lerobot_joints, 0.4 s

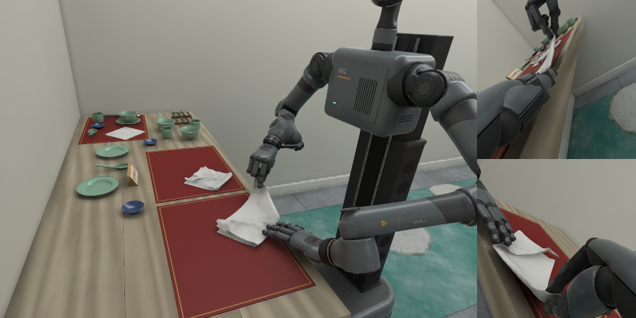R joints 2 43 -53 128 -13 -42 48, 446 -23 840, 33 22 -92, 77 49 39, 0, tips 17 38 124, 24 52 125, 6 44 75, -13 40 66. L joints 6 60 -27 99 114 -50 -79, 463 225 739, 10 -34 -94, -26 90 -35, 28, tips 58 -103 74, 33 -142 96, 6 -153 102, -22 -144 97. Torso joints 637. Base. Camera 889 706 1319, -40 -81 -42, -90 43 5
{"right_j1.pos": 2.3, "right_j2.pos": 43.4, "right_j3.pos": -53.2, "right_j4.pos": 127.8, "right_j5.pos": -13.3, "right_j6.pos": -42.3, "right_j7.pos": 47.6, "right_grip.pos": 0, "right_thumb_x.pos": 16.5, "right_thumb_y.pos": 38.4, "right_thumb_z.pos": 124.4, "right_index_x.pos": 23.9, "right_index_y.pos": 52.2, "right_index_z.pos": 125.3, "right_middle_x.pos": 5.6, "right_middle_y.pos": 43.7, "right_middle_z.pos": 75.2, "right_ring_x.pos": -13.1, "right_ring_y.pos": 40.5, "right_ring_z.pos": 66.3, "left_j1.pos": 5.7, "left_j2.pos": 59.8, "left_j3.pos": -27.1, "left_j4.pos": 99.4, "left_j5.pos": 114.3, "left_j6.pos": -49.7, "left_j7.pos": -78.9, "left_grip.pos": 29, "left_thumb_x.pos": 58.2, "left_thumb_y.pos": -103.2, "left_thumb_z.pos": 73.8, "left_index_x.pos": 33.3, "left_index_y.pos": -142.4, "left_index_z.pos": 96.1, "left_middle_x.pos": 5.6, "left_middle_y.pos": -152.8, "left_middle_z.pos": 101.8, "left_ring_x.pos": -21.9, "left_ring_y.pos": -144.1, "left_ring_z.pos": 97.1, "t1.pos": 637.2, "forward.pos": 0.0, "left.pos": 0.0, "turn_left.pos": 0.0}

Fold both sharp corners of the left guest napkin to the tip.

{"right_j1.pos": 25.0, "right_j2.pos": 40.6, "right_j3.pos": -53.8, "right_j4.pos": 127.4, "right_j5.pos": 14.1, "right_j6.pos": -65.5, "right_j7.pos": 43.6, "right_grip.pos": 0, "right_thumb_x.pos": 17.8, "right_thumb_y.pos": 50.9, "right_thumb_z.pos": 119.9, "right_index_x.pos": 22.9, "right_index_y.pos": 40.5, "right_index_z.pos": 120.5, "right_middle_x.pos": 5.6, "right_middle_y.pos": 43.7, "right_middle_z.pos": 72.2, "right_ring_x.pos": -13.1, "right_ring_y.pos": 40.5, "right_ring_z.pos": 63.8, "left_j1.pos": 5.9, "left_j2.pos": 59.9, "left_j3.pos": -27.6, "left_j4.pos": 99.4, "left_j5.pos": 113.7, "left_j6.pos": -49.5, "left_j7.pos": -78.4, "left_grip.pos": 27, "left_thumb_x.pos": 57.9, "left_thumb_y.pos": -102.9, "left_thumb_z.pos": 74.5, "left_index_x.pos": 33.4, "left_index_y.pos": -142.4, "left_index_z.pos": 96.1, "left_middle_x.pos": 5.6, "left_middle_y.pos": -149.2, "left_middle_z.pos": 105.2, "left_ring_x.pos": -21.8, "left_ring_y.pos": -143.9, "left_ring_z.pos": 97.3, "t1.pos": 637.7, "forward.pos": 0.0, "left.pos": 0.0, "turn_left.pos": 0.0}
